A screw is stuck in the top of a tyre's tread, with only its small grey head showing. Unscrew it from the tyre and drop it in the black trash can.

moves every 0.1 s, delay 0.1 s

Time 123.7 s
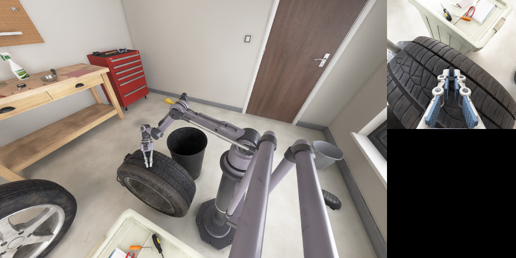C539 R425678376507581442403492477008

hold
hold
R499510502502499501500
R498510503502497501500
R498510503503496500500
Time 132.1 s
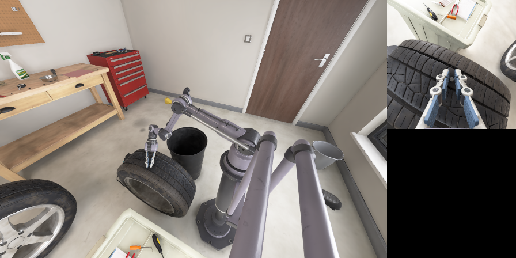C539 R426678376488579440402482496013

R498501501501500497500
R499499501498500495500
R499498502495501494500
R499498501495501496500
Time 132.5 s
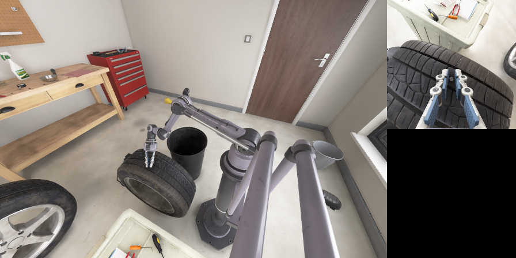C539 R426678376491580440401485496014

R499500501496501498500
R500500500497501499500
hold
hold
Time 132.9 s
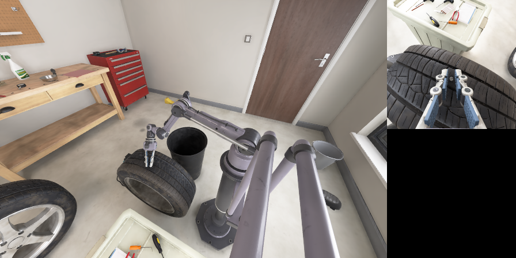C539 R426677376494576435400491498014

R500501500
R499502500
R499503500
R499503500
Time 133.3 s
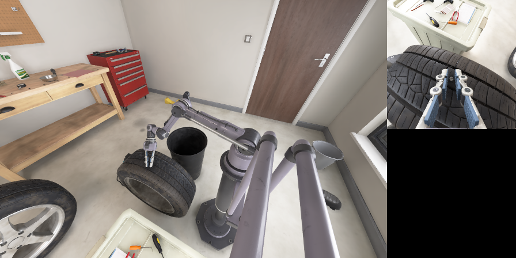C539 R425678376494575435400491498014

R500504500
R500506500
R499508499
R499509499
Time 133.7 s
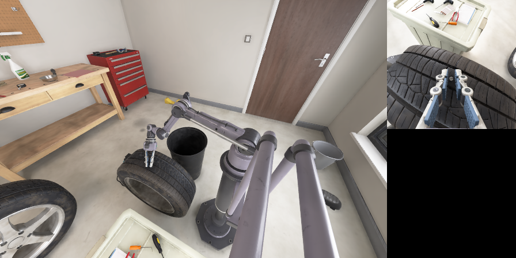C539 R425678376494575434400491498014

R499510499
hold
hold
R499510498502501500493
R499510498502501500493
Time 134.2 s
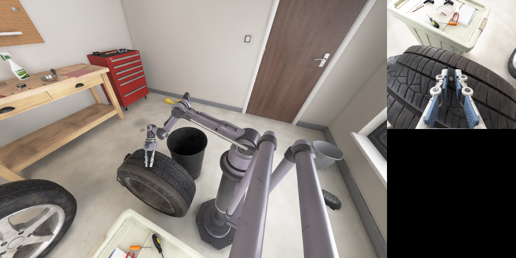C539 R425678376494574433400491498014

R499511497502500500493
R500511498502500500495
R500511498502500499495
R500511498501500499495
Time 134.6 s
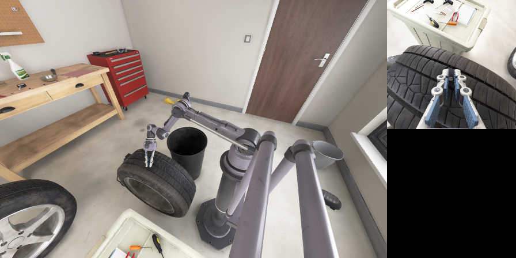C539 R425678376494575434400490498010

hold
hold
hold
R499510498503497499500
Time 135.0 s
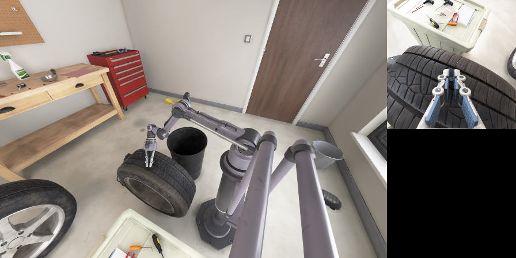C539 R425678376494574433400491498008

R499510498503495499500
hold
R499510498502499500500
hold
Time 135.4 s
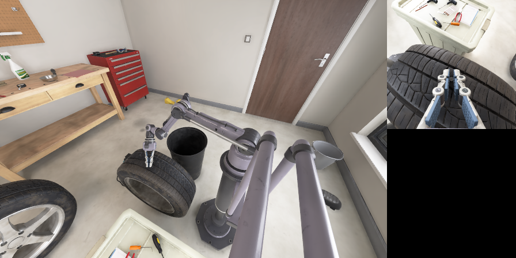C539 R425678376498575434401491494007

hold
R499510499502498500500
R499511500503496500500
R499511500504495500500
R499511500504496500500
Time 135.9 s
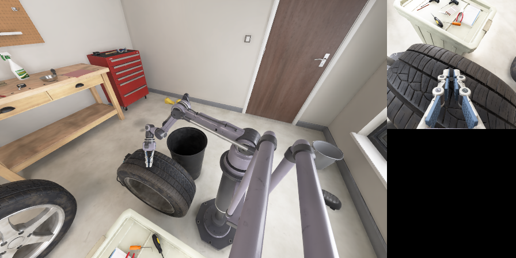C539 R425678376500575434401491491007

hold
R499511500503499500500
hold
hold
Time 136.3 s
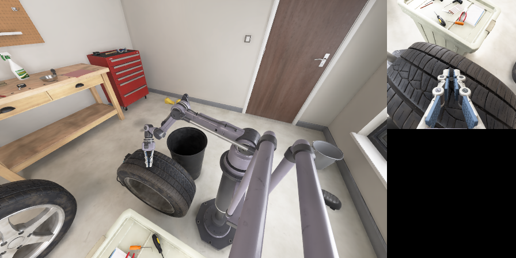C539 R425678376502576435401491487007

R499511499503498500500
R499511499504496500500
R499511499504495500500
R499511499504496500500
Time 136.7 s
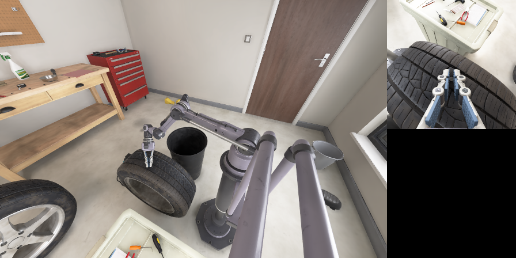C539 R425678376504577436402492483007

hold
hold
R499511499503498501500
R499511499504496501500
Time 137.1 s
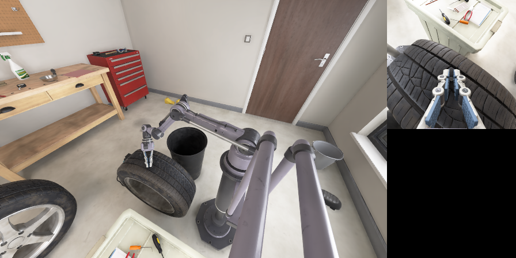C539 R425678376507578438402492480007

R499511499504495500500
R499511499504495500500
hold
R500511499
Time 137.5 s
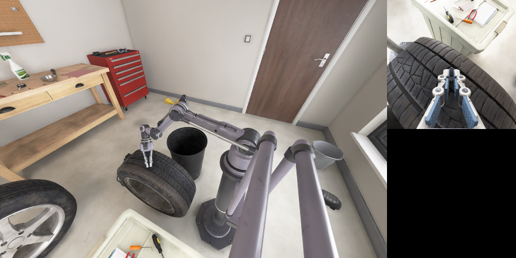C539 R425678376511580441404493473007

hold
hold
R500511501503498501500
R500510502503497501500
R500510503504496500500
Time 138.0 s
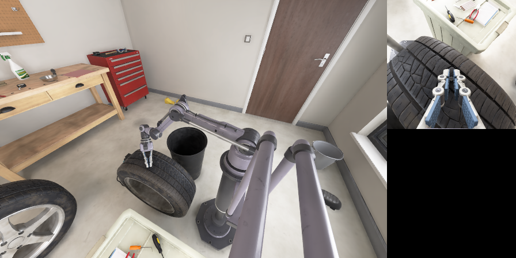C539 R425678376511580442405492471007

R500510503504496500500
hold
hold
R500510503503499501500
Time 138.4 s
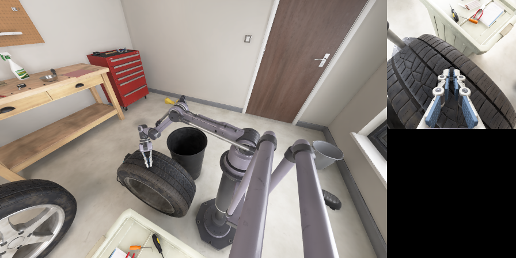C539 R425678376514581443406493466007

R501510504504497501500
R501510504504497500500
R501510504504497500500
hold
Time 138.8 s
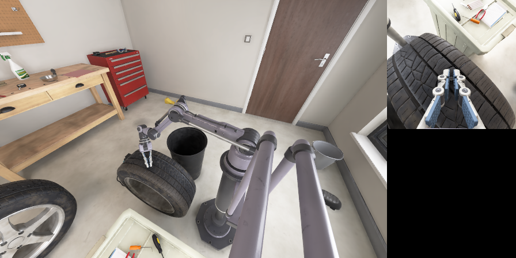C539 R425678376516582445408492463007

hold
R501510504503499500500
R501510504504497500500
R501510504505496501500
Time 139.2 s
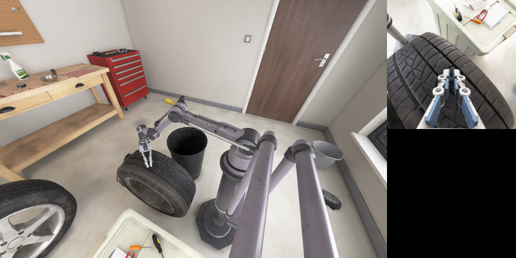C539 R425678376517582445409492460007

R501510504504496501500
hold
hold
R500510504502504500500
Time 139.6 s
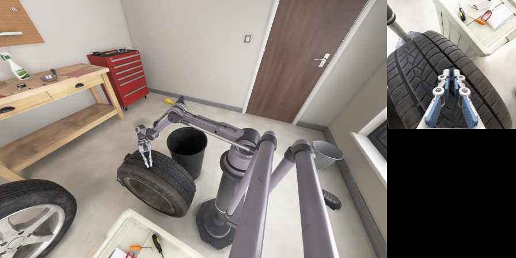C539 R425678376519583448411492455007

R500510504501508499500
R500510504500510499500
R500510504500509500500
R500510504501506500500
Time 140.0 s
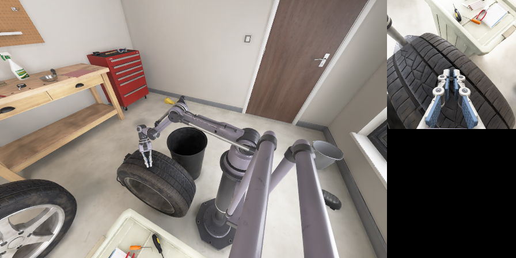C539 R425678376515581444407492464007

hold
R500510503
hold
hold
R501511503504500501500
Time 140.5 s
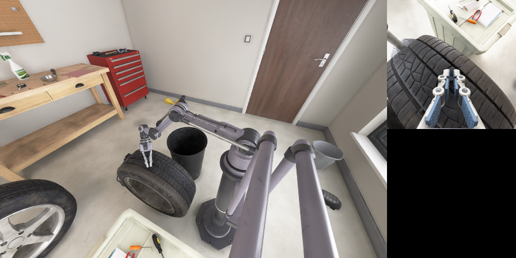C539 R425678376513580442406492468007

R501511503504499501500
R501511503504498500500
R501511503504498500500
hold
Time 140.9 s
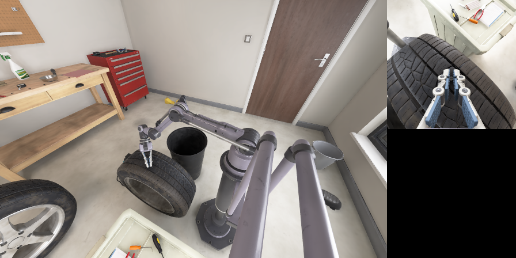C539 R425678376514581444407492465007

R501511503503500500500
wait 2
R501511503503499500500
R501511503504497500500
R501511503504497500500
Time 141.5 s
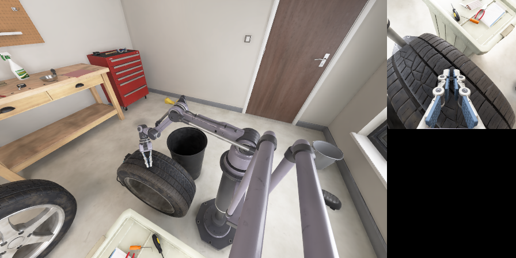C539 R425678376515582444407492463007

R501511503504498500500
hold
R501511503503499500500
hold
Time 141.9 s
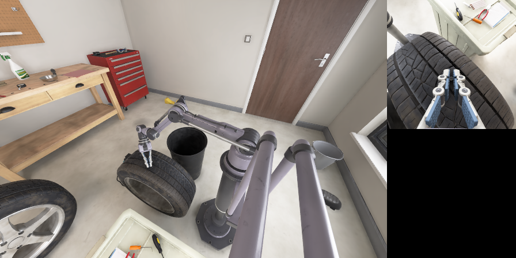C539 R425678376517582446409493460006

hold
R501507502503501500507
R500503501
R500500501500506500500
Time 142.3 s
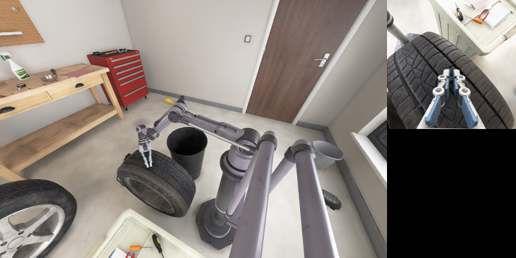C539 R425678376517583446409493459006

R500498502498511500487
R500498502497513500500
R500499501496512500500
R501500501497508500500
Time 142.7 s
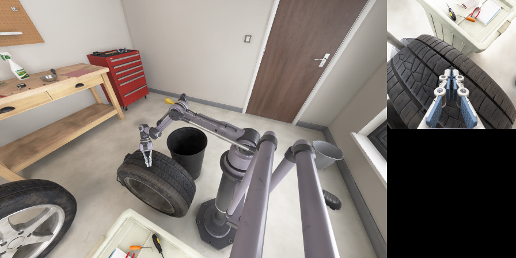C539 R425677376510581443404492472000

R500500500
hold
R500501500
hold
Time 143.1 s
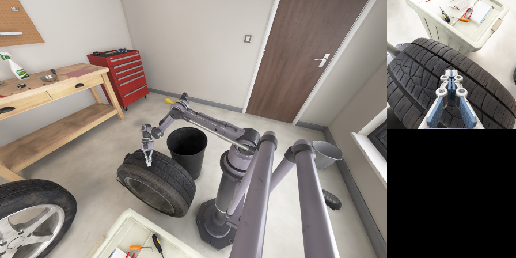C539 R425677376506580440402492480000

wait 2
R500501500
R500502500
R500503500
R500504500
hold
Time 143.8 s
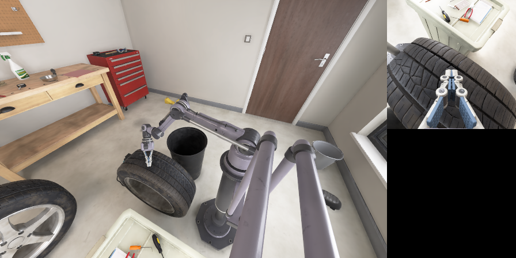C539 R425678376506580440403492479000

hold
R500504499
R500504498
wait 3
R500504497
hold
hold
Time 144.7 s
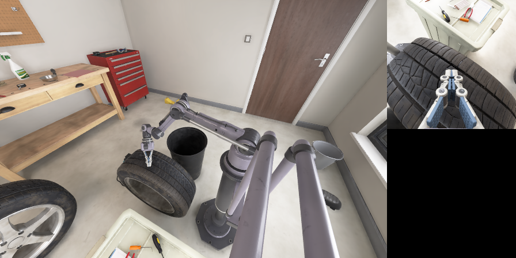C539 R425678376506580440402492480000

hold
hold
R500504497
hold
hold
hold
hold
R500503497
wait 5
R500504497501500500500
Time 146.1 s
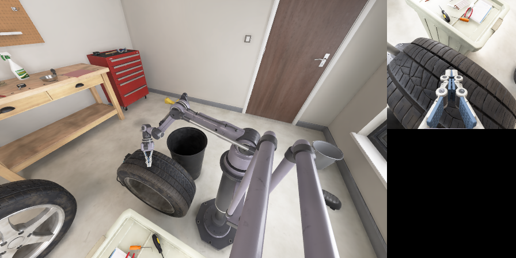C539 R425678376506580440402492480000

R500505498502500500500
R500506498502500500500
R499508499502500500500
R499509499502500500500
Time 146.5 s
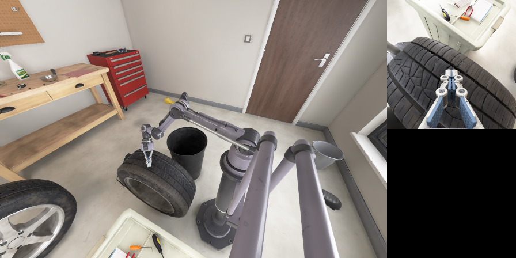C539 R425678376506581442402492479000

R499510499502500501500
hold
hold
R499510499502497500500
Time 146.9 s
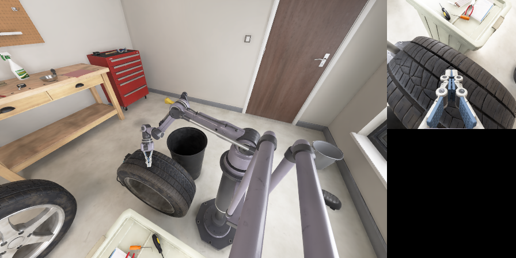C539 R425678376505581442403492479000

R499510499502495500500
hold
R499510499502499500500
hold
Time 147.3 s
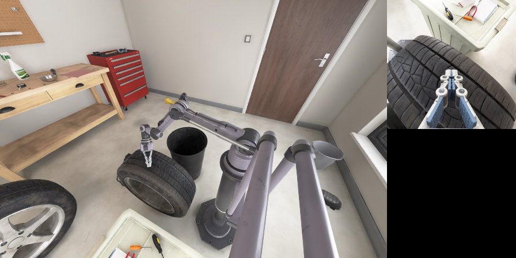C539 R425678376508582443404492475000

hold
R499510499502497501500
R499510499502495501500
R499510499502496500500
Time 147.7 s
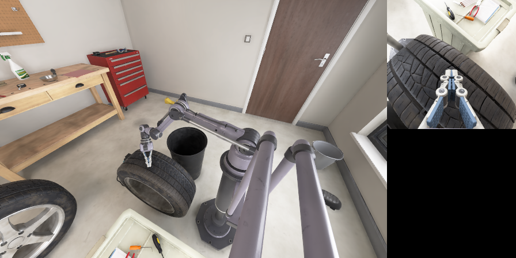C539 R425678376510582444404492471000

hold
hold
R500510499501497501500
R499510499501495501500
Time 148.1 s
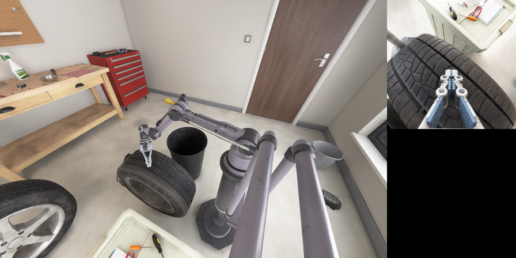C539 R425678376512582445405493469000

R499510499502496500500
hold
hold
R500510499502497501500
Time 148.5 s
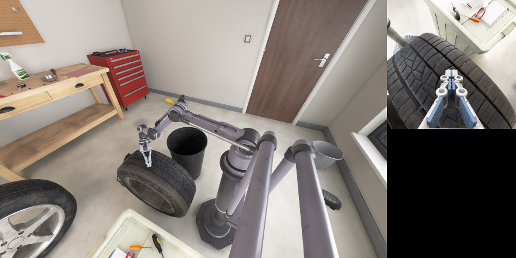C539 R425678376515582445407493464000

R500510499503495501500
hold
hold
R500511499502496501500
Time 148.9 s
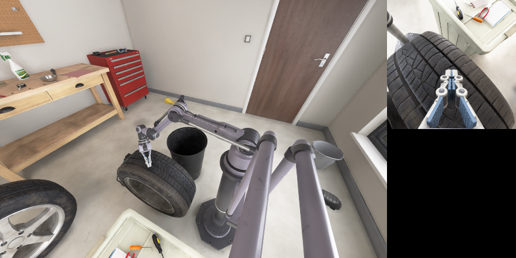C539 R425678376517583447409493460000

R500510499503493501500
R500510499503493501500
R500510499503494501500
R500510499502496501500
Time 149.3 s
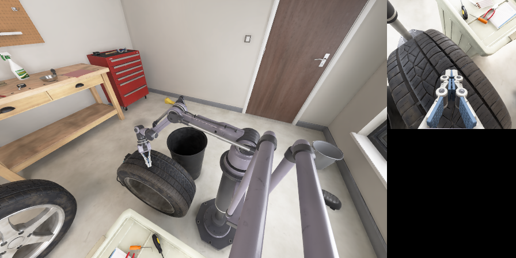C539 R425678376521584450412494453000

hold
hold
R500511499502497500500
R500511499503494501500
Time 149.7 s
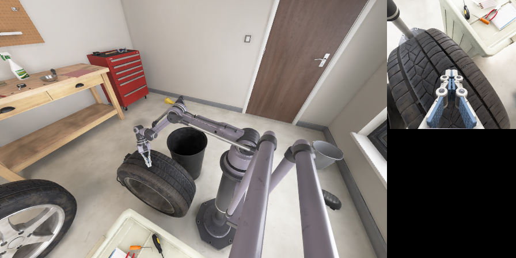C539 R425678376522585452414494450000

R500511499504493501500
R500511499503493501500
hold
hold
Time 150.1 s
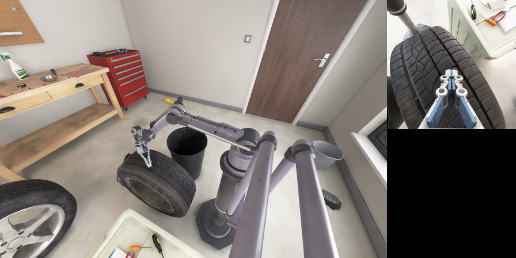C539 R425678376526586456418495443000

R500511499502497501500
R500511499503494501500
R500511499503493501500
R500511499502493501500
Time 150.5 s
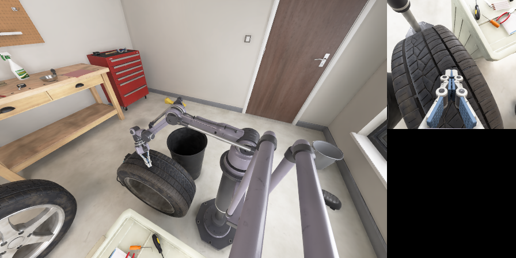C539 R425678376528587458421495438000

R500511500502495501500
hold
hold
R500507500
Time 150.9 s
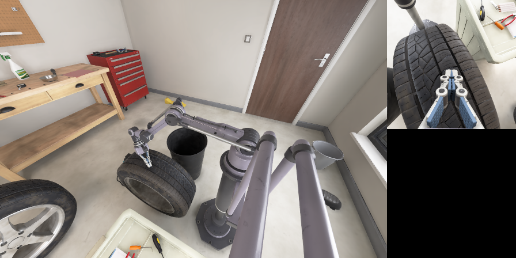C539 R425678376530587462426496433000

R500504500
R500501500
R500499500500500501510
R500498500500500501508
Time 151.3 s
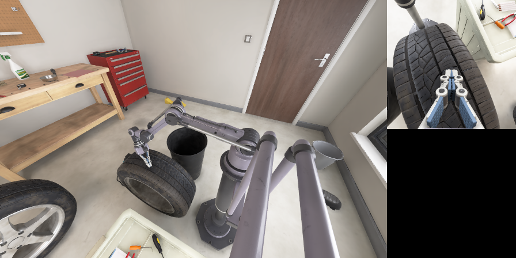C539 R426678376530588462426496433000

R500499500
hold
hold
hold
R500499501498507499492
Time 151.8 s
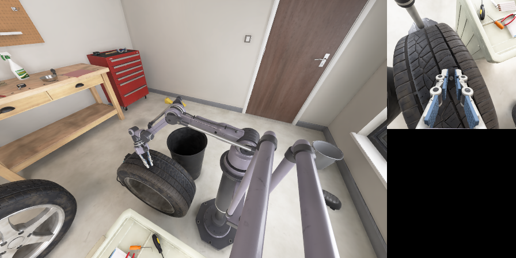C539 R426677375529588462426496433014

R499498501497515499500
R499499502496517499500
R500500501495517499500
R501500501495517499500
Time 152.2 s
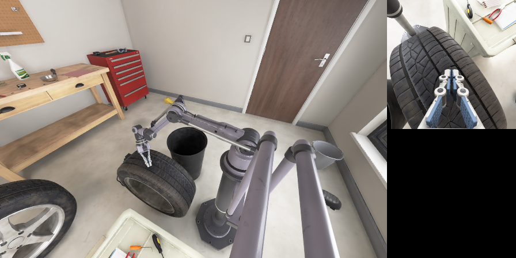C539 R425677376521586453414494450002

R500500500495516499500
R500500501496516500500
R500500501498516501500
R500501500499510501500
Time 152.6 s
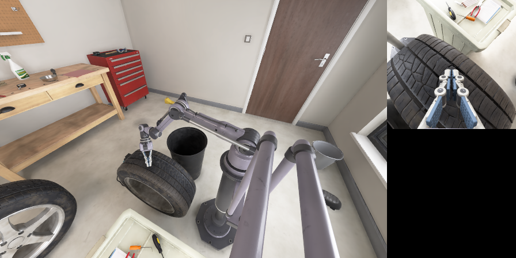C539 R425677376509582444404492474002

hold
R500501500
hold
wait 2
R500501500
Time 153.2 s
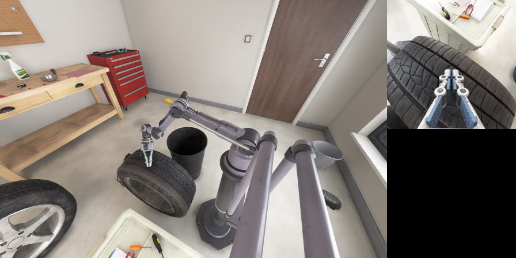C539 R425677376505582443403492479002

R500502500
R500503500
R500504500
R499504500500500500497
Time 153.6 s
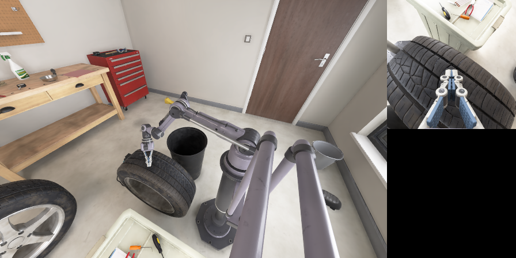C539 R425678376505582443403492479000

hold
hold
R500503500
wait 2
R500503499
R500503498
hold
